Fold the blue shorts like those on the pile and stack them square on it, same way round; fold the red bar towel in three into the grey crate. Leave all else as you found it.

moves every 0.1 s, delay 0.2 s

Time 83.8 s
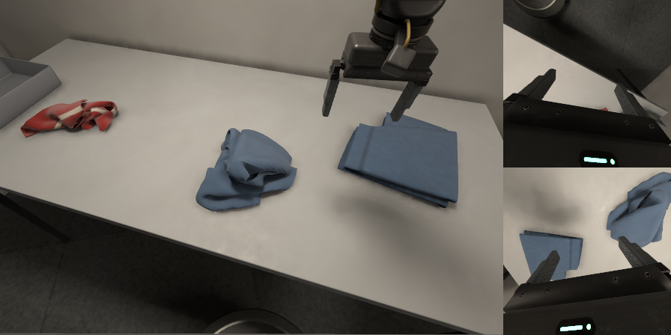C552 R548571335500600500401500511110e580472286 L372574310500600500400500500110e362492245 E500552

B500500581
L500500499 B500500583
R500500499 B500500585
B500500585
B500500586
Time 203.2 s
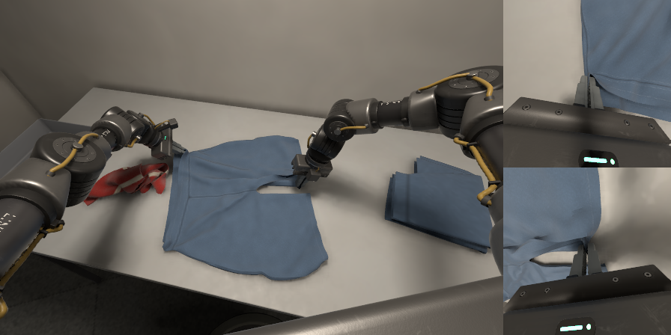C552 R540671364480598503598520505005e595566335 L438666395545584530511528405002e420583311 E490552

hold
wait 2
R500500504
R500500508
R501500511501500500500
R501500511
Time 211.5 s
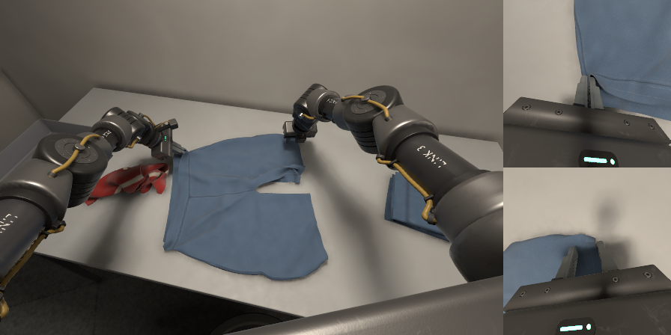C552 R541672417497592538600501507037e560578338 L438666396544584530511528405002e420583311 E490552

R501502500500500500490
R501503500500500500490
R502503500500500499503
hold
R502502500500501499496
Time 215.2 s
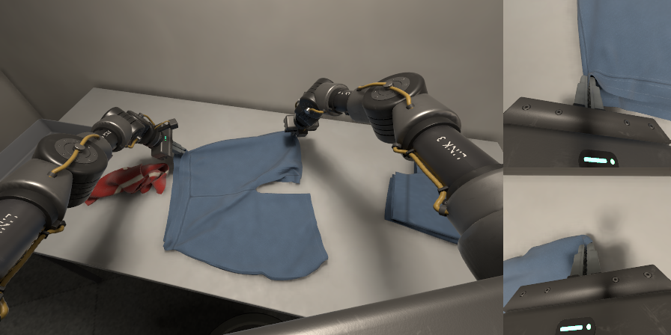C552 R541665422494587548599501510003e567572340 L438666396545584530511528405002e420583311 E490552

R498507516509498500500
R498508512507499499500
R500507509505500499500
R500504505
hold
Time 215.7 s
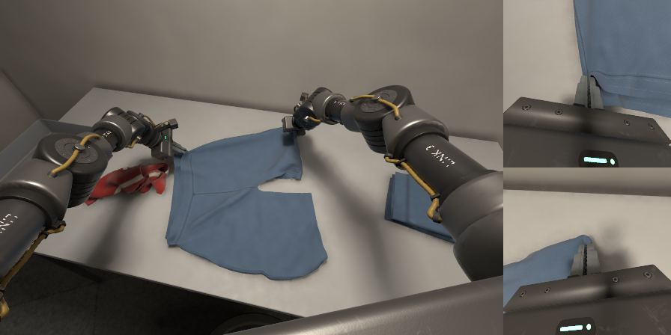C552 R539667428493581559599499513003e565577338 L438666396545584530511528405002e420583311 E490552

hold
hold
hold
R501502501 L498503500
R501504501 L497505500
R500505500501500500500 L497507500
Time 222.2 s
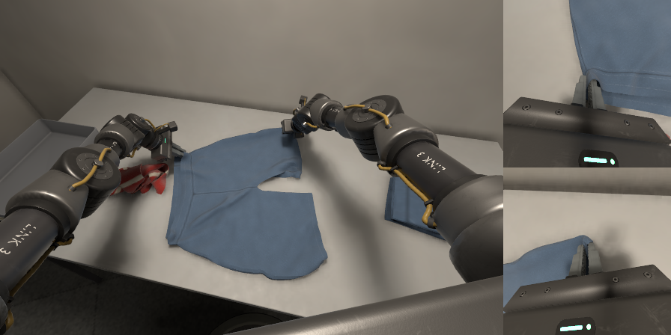C552 R539670429492579560599500513007e562582337 L437669395545584531511528405007e423590309 E490552

hold
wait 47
R500500499500500500507 L500499500500500500506
hold
hold
hold
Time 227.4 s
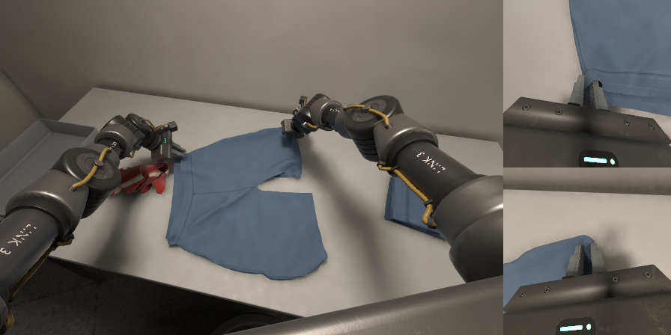C552 R539670429492579560599499513022e562582337 L437669396544584531511529405018e424590309 E490552

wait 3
R502494498 L495495499e485484506
R505487495 L490489498
R511478490e537475506 L485478496499500500500
R515472483499500500505e545470504 L484471492498500501506
R520467477497501500500 L483466491498500502500
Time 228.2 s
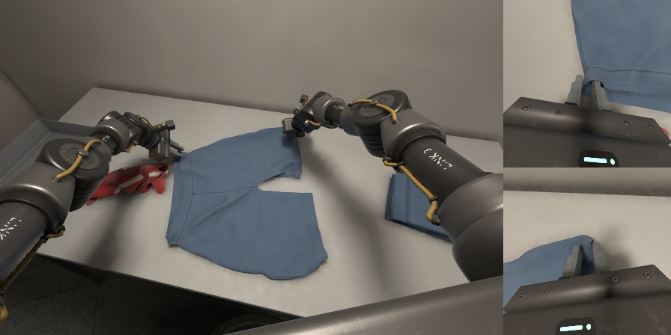C552 R540667428492579560599499513022e570576338 L434666395545584531512528405019e414580311 E490552

R523468471495503501510 L486467489497500503511
R525470466492504501500 L486469488496500505500e480466499
R526472464489505501504 L487470487495500507505e486469499
R526475461488506502500 L488473486494500508500
R525479459487507502504 L490477484493500508505
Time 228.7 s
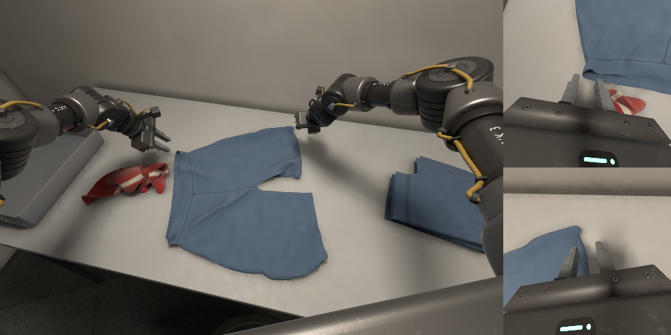C552 R549653416494583556599501510032e589562338 L427652391541587528511525404030e402563311 E490552

R523485457487508502500 L491483483494500508500
R519489457487508502500 L493488482494501507500e497483499
R515495457488508502500 L494495479495501506500e493489496
R511499457489508502504 L495499478495500505503
R509501457489509502500 L495501475496500505500
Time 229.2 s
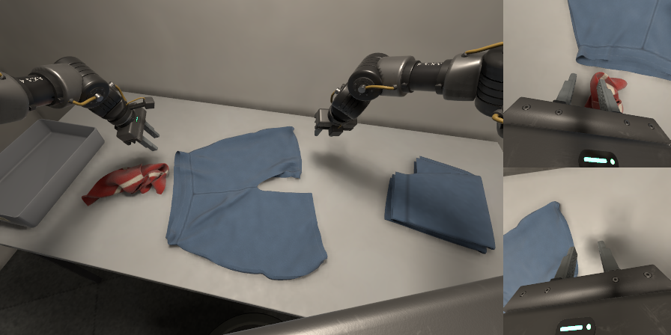C552 R562643394497593537600505496040e606550331 L422641382527595517507516402040e397549310 E490552

R509502455489510502500 L495501472496500505500
R509501454489512502500 L496499469496500505500
R508502452489512502504 L496500467495500504503
R507502451489513502500e514497491 L496500465496500504500e480494488
R505502450489513501500e512497492 L495501462496500504500e479498487
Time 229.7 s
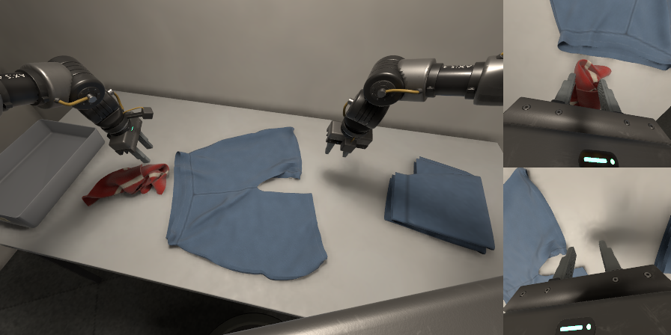C552 R567644371498598520597507478048e615550326 L420642368519598511506510401045e390544306 E490552

R503501448489514501500 L495500459496500504500
R502501448489515501504 L496499458496500503503
R501503446489516501500 L498500455496500503500
R500504446489516500500 L498500453496499503500
R498504446489516499500e504502497 L499500452496499503500e489497490
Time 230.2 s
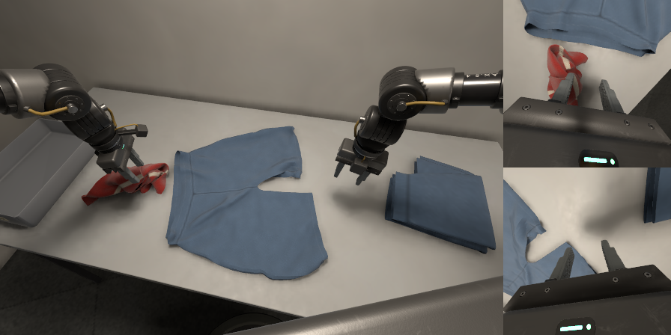C552 R569644346498600502589503454052e622550322 L418641348513599504506504400049e379541299 E490552

R496503450490516499503 L499500455496500502500
R496502461492513499500 L500500464
R497502474495508499500 L500501476498500500500
R498501488497504500500 L501500489
R499501496
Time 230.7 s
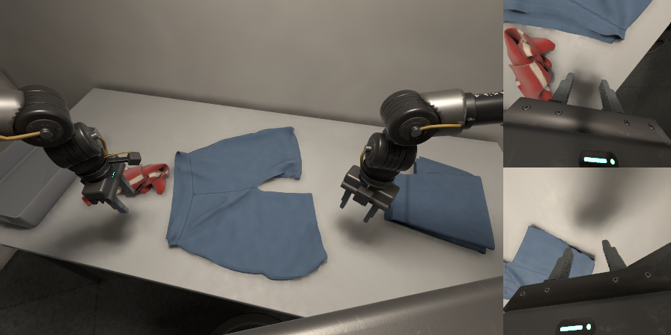C552 R568646323498599488575494434055e623552321 L417642328509600500506499400049e372540293 E490552

L500500500
L500500500
hold
hold
hold
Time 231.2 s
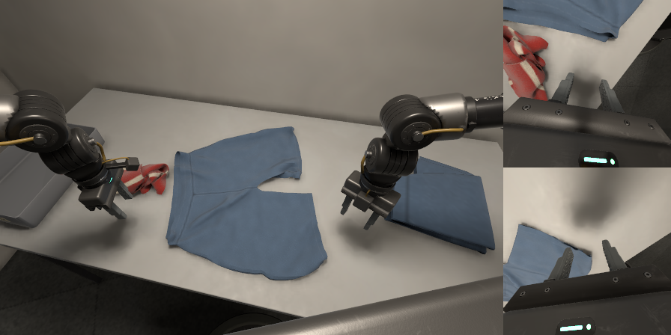C552 R568646320498599486573492432055e623553320 L417642325509600498506498400049e371540292 E490552

L500501500
hold
hold
hold
R496500497501502499500 L504501498500500501500
R491501493502506499500 L509503496500500502500
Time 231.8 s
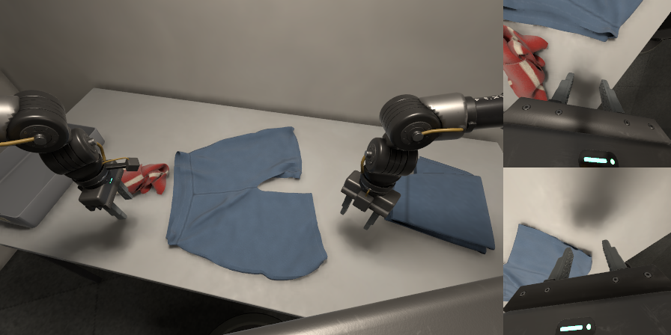C552 R568646320498599486573492432055e623553320 L417642325509600498506498400049e371540292 E490552

R484502487503511498500 L515506494501501503500
R479504483505515497500 L520509492501501503503
R475507481505516497500 L523512490501501503500
R475510481505516498500e465511521 L522514490501501503500
R475512482504515499500e463513520 L522516491500501503500
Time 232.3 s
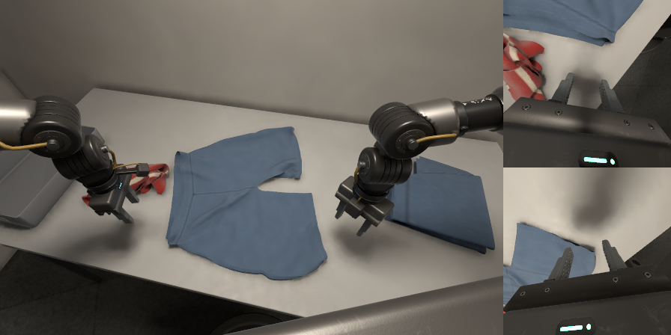C552 R561648314499600492560494420055e614556327 L424645322505600499506499400052e377542298 E490552

R477513482504513499500e462514520 L521517492500501503500
R479514483503510499500 L520518492500501502500
R479515484503507500500e458513515 L518519492501501501500
R480517485502505500500e458511513 L517520492
R481517486501503500500e462513509 L516521493
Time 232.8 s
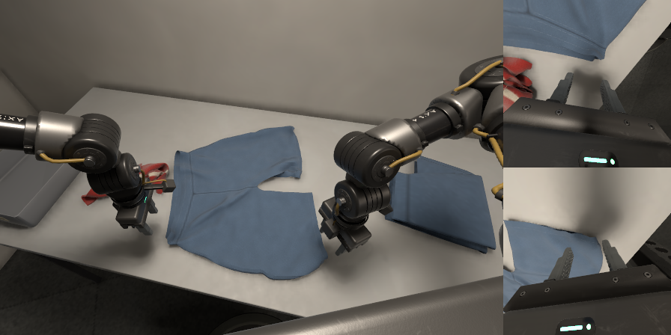C552 R549653305500600499541499409055e594562336 L435652318500600500504500400052e387549305 E490552

R483520487500502500500e470519505 L514522494500500501500
R486521489e477522501 L512522495
R491519492e486520499 L509518496
R494512496 L505512497
R497506498 L502506499
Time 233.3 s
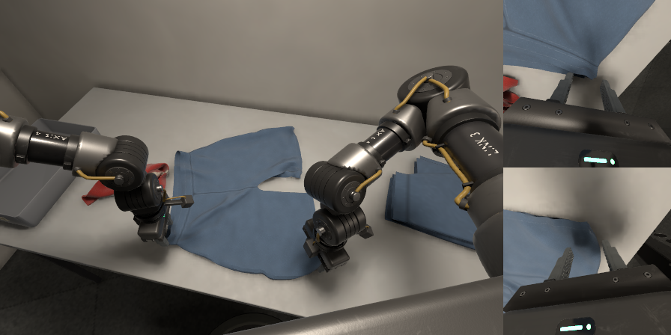C552 R540663299500600500537500407055e579571338 L442664315499600500503500400052e395558308 E490552

hold
hold
hold
hold
R501503501 L500503499
R502506502 L499506498500500499500
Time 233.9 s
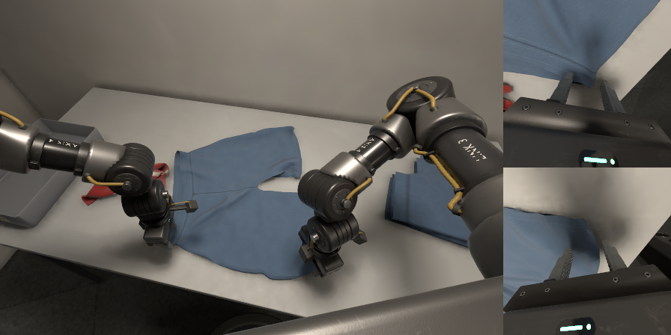C552 R539666298500600500537500407055e579573338 L443666315499600500503500400052e395559309 E490552

R503508502 L499508498
R503508503 L499508499
R504508502 L499508499
R503508502 L499507499
R502505501
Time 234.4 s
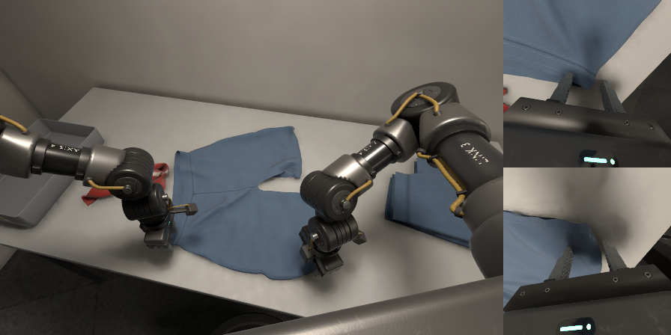C552 R540669299500600500537500407055e582575337 L443669314500600500503500400052e395562308 E490552

hold
L500500500
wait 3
L500501500
R500501500
R500502500 L500502500
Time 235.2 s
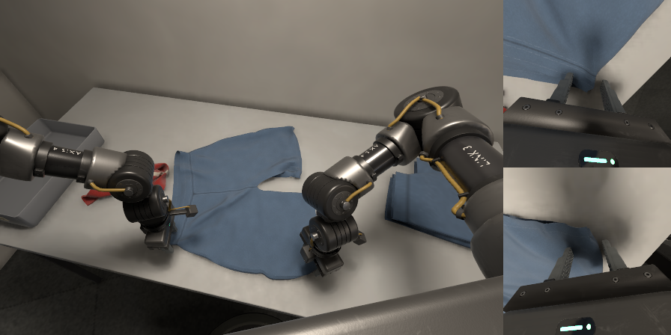C552 R541671300500600500537500407055e584576336 L442671314500600500503500400052e394563308 E490552

R500503500 L500502500
L500503499
R500502500 L500503499
R500502500 L500503500
R500502500 L500502500
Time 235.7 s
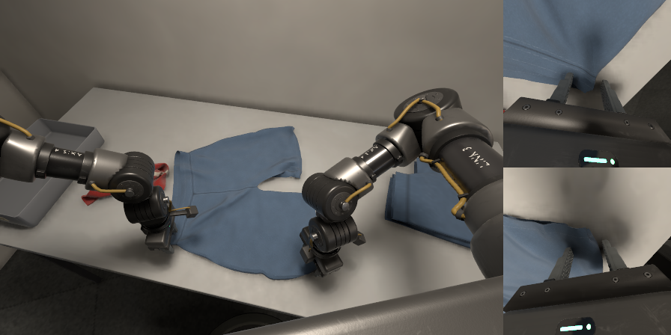C552 R541672300500600500537500407055e584577336 L442672314500600500503500400052e394564308 E490552

R500502500 L500502500
R500502500 L500502500
R500501500500500500493 L500502500499501500494
hold
hold
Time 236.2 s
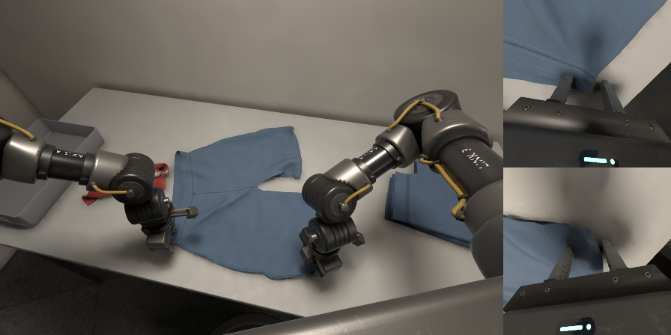C552 R541673300500600500537500407055e584578336 L442673314500600500503500400051e395565308 E490552

hold
R500501500499500500490 L500502499500500500494
R500502500499500500490
R501502500500500500503
R501501499
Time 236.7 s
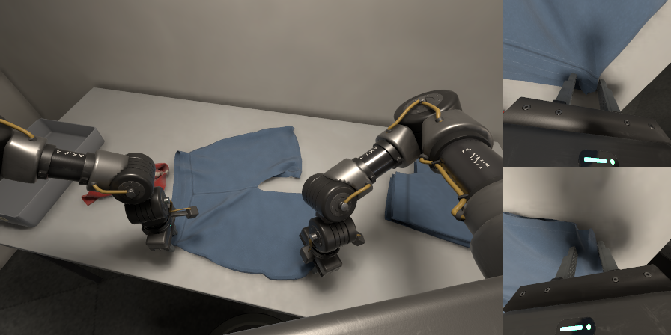C552 R541673300500600500537500407038e584578336 L443673314500600501503501400040e395565308 E490552

R500501499500500500490 L500502499499500500493
R500502500499500500490
L499502499499500500497
R501502499499500500503 L499502499499500500490
R501502499500500500494
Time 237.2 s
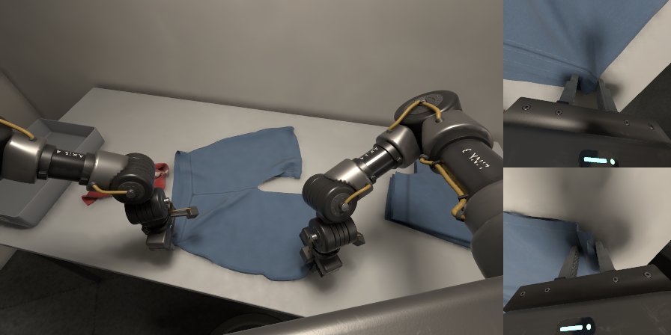C552 R541673300500600500537500407031e585578336 L443673314500600501503501400031e395565308 E490552

R500501500500500500490
R500502500499500499490
hold
hold
L500502499499500500503
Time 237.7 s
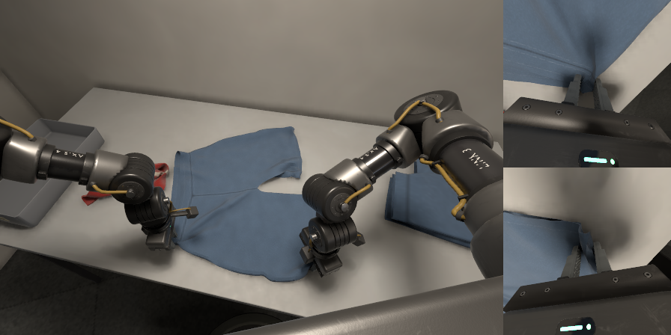C552 R541673300500600500537500407025e584578336 L442673314500600501503501400024e395565308 E490552

R500501500500500500494 L500503499499500500494
hold
R500502499 L499502500499500500490
L499502500499500500490
L500502500500500500490
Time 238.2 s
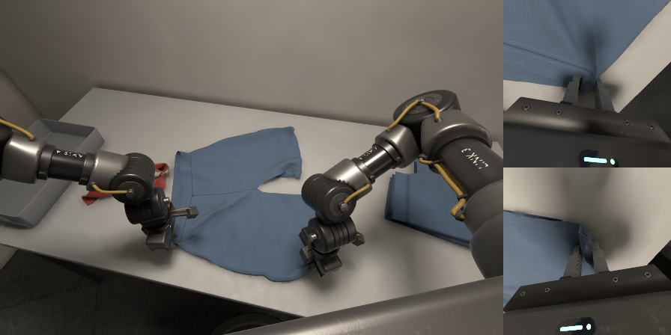C552 R541673300500600501537501407019e584578336 L443673314500600500503500400027e395565308 E490552

hold
hold
hold
R501502499499500500492 L499502499499500500494
hold
R500502500499500500491
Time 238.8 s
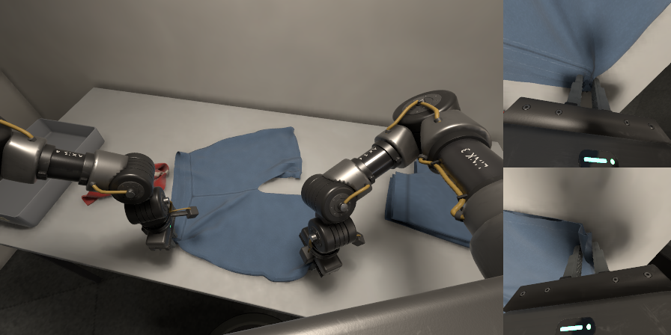C552 R541673300500600501537500407019e584578336 L443673314500600501503501400018e394565308 E490552

L500503499
R501502500
L500502499
R501502499500500500495 L500502499499500500494
hold
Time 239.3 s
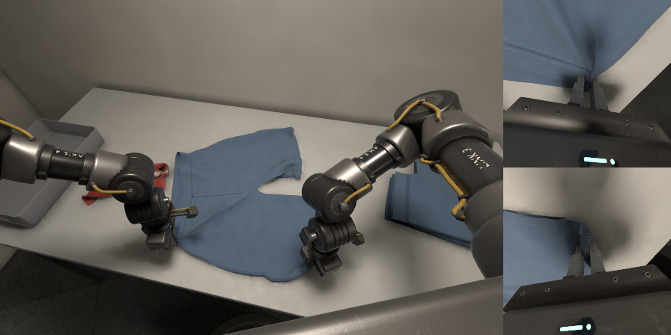C552 R541673300500600500537500407012e584578336 L443673314500600501503501400013e394565308 E490552

hold
hold
hold
L499502500500500500490
hold
hold
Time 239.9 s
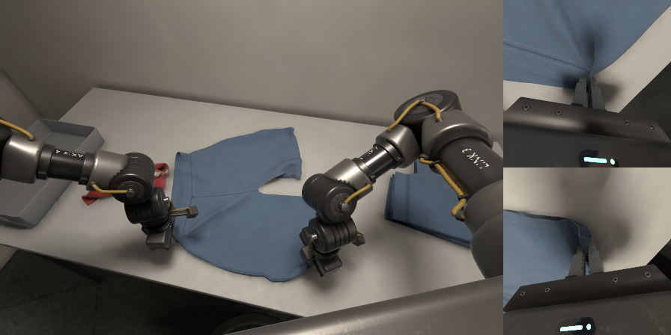C552 R541672300500600501537500407007e584578336 L443673314501600500503500400005e395565308 E490552

R501502500
hold
L499503500
hold
L499502500
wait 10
L499503500
hold
L499502500
hold
hold
hold
hold
hold
hold
hold
hold
L499503500
hold
L499502500
hold
hold
hold
hold
hold
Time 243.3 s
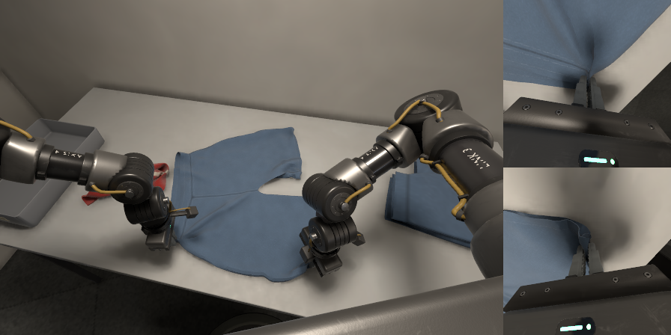C552 R541672300500600500537500407007e584578336 L443673314501600500503500400005e394565308 E490552

hold
hold
hold
L499503500
hold
L499502500
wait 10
L499503500
hold
hold
R500499502 L499500502
R500494506 L499498504
R499486512 L499493508499500501500
R499480517499501500500 L499487511
R499476520499501500495 L500484512
R499474522500502500500 L499484513
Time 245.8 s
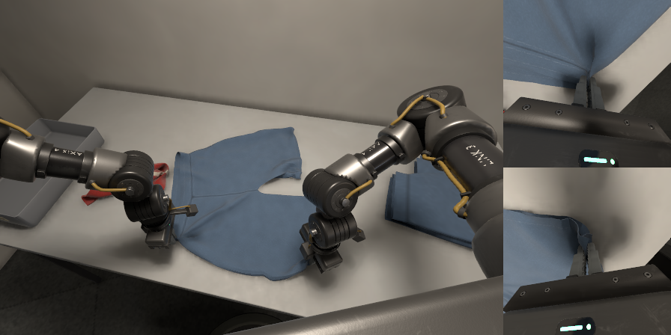C552 R541670302500600500537500407006e585575336 L442671315500600500503500400005e395564308 E490552

R498474522 L499484514
R498474523500502500500 L498484514
R498475523 L499484514
R498475523500502500500 L499485514
R498475523 L500484515500500501500
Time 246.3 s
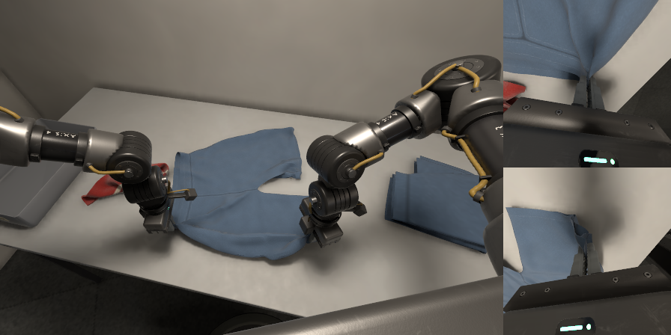C552 R540656314500600499534499406004e590559338 L442662323500600499503499400005e395556309 E490552

R498475523500501500500e504474499 L499484514
R499476524500502500500 L499484515
R498476524 L499485515
R498477525500502500500 L499486515
R498477525 L499486516500499500500
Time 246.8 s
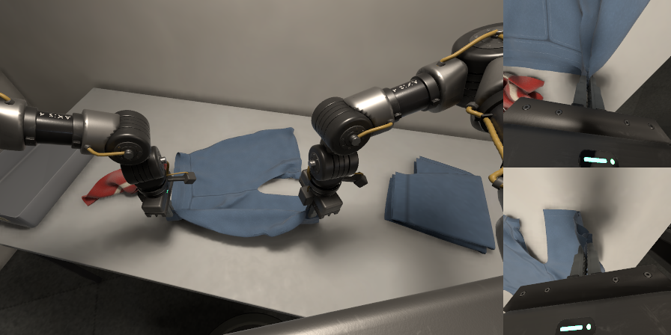C552 R539645325500600499532499405004e592549337 L441656330499600499503499400005e396551310 E490552

R498479526501502500500 L499487516
R498480527501502500500 L499487516
R498479528501502500500 L499486517
R498478529502502500500e494478498 L499486518
R498478530503502500500e492472497 L499487518
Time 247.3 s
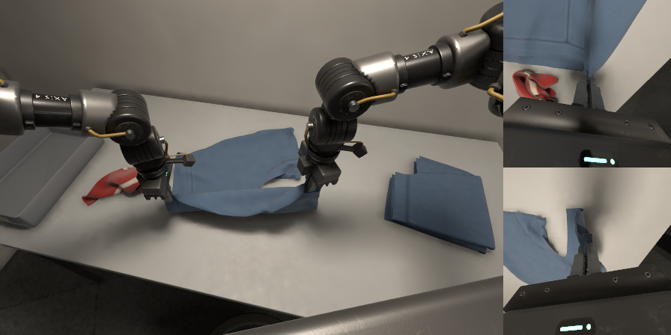C552 R538632340500600500529500404004e594539336 L441648339499600499504499400005e398545310 E490552

R498479531504502500500e492476497 L498487519
R497482531504503500500e495484498 L498488519
R498486531504503501500 L499490519500499500500
R498491531505502501500 L499494520
R498496531505502501500 L499498520
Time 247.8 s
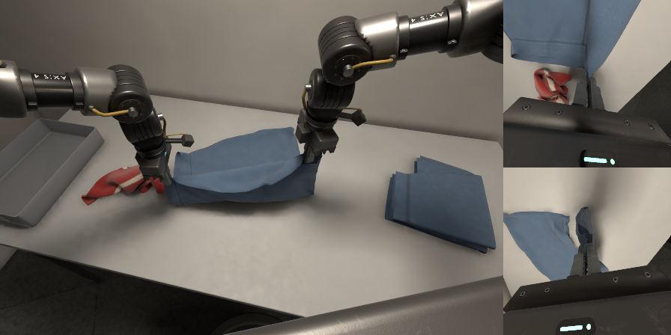C552 R537622354499600504525504403004e591529335 L440641347499600499504499400005e402542311 E490552

R497502532505502500500 L499501520501500500500
R497508532506502500500 L499505519502500500500
R497513533507502501500 L498508520502499500500
R497516532507503502500 L498510520502499500500
R498518532508503502500 L499510520503500500500
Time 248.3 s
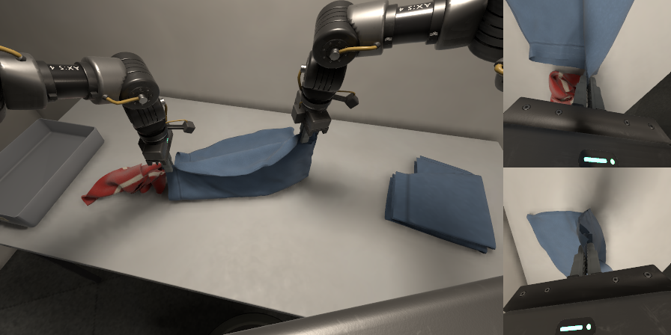C552 R535622371498599514521514403004e586532337 L439641358499600500505500400005e409544314 E490552

R498520531508502501500 L499511519503500500500
R498520530508502501500 L499512518503500499500
R497520529508502501500 L498511518503499499500
R498520528508502502500 L498511518503499499500
R498520528509502502500 L499512517503500500500
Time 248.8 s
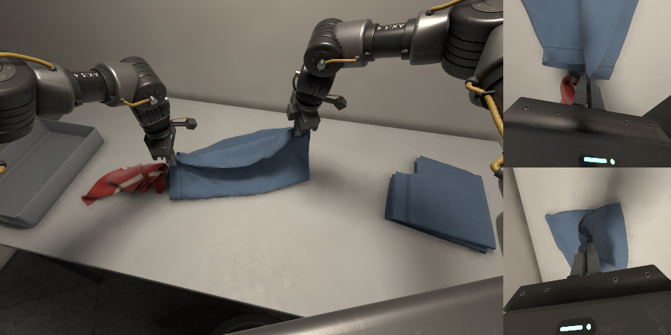C552 R534632387497597526517526405004e582540339 L439647368500600504506504400005e414550316 E490552

R499522527509502502500 L500513516504500500500
R498523525509502502500 L500513516504500500500
R498523524508501502500 L498513515504499500500
R498521522508501501500 L499513514503500499500
R498517517507501501500 L499510510503500499500
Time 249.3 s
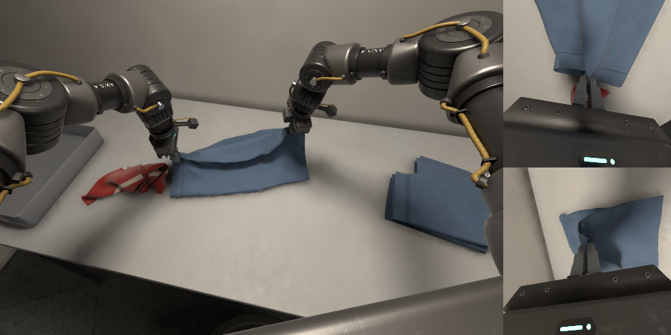C552 R533643401495592539513539409004e578551340 L438653377501600510506510401005e420557317 E490552

R499511510505501501500 L500507507
R500505504
hold
hold
hold
